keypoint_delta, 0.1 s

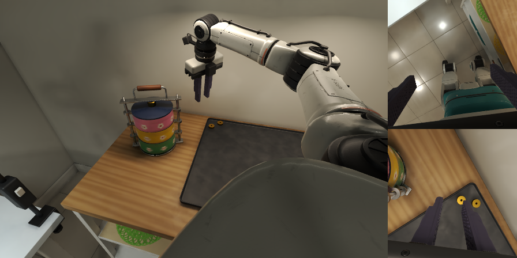R 33 365 655, -2 98 22, 81 -11 57, 33. L -250 81 20, 0 100 0, 61 0 79, 128. Base. Head -53 39. Camera 550, 0 63 77, 100 0 0

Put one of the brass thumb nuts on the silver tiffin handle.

R537548516494498508506502488 L500500500500500500500500500 B500500500
